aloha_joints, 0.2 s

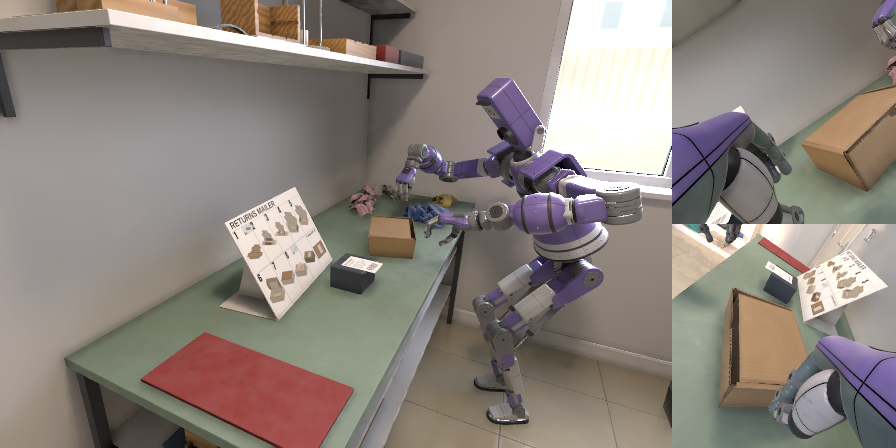R joints 89 52 -41 111 82 -79 -5, 511 -161 949, 0 1 -100, 60 80 1, 0, tips 16 48 122, 22 52 126, 7 48 124, -12 50 122. L joints 79 100 -66 132 42 -7 45, 463 265 935, 42 -27 -87, -77 40 -50, 34, tips 15 -22 125, 21 -72 126, 4 -71 125, -13 -72 122. Torso joints 350. Base. Camera 764 1480 1410, 3 -94 -34, -100 -4 2
[1.386, 1.747, -1.146, 2.309, 0.735, -0.125, 0.785, 0.36, 0.015, -0.022, 0.125, 0.021, -0.072, 0.126, 0.004, -0.071, 0.125, -0.013, -0.072, 0.122, 1.550, 0.914, -0.715, 1.942, 1.431, -1.385, -0.093, 0.00, 0.016, 0.048, 0.122, 0.022, 0.052, 0.126, 0.007, 0.048, 0.124, -0.012, 0.050, 0.122, 0.350, 0.000, 0.000, 0.000]

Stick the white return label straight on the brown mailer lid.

[1.696, 1.741, -1.490, 2.158, 0.628, 0.074, 0.818, 0.36, 0.015, -0.022, 0.125, 0.021, -0.071, 0.126, 0.004, -0.071, 0.125, -0.013, -0.072, 0.122, 1.550, 0.914, -0.716, 1.942, 1.430, -1.385, -0.092, 0.00, 0.020, 0.077, 0.103, 0.019, 0.028, 0.114, 0.005, 0.039, 0.119, -0.012, 0.050, 0.122, 0.350, 0.000, 0.000, 0.000]
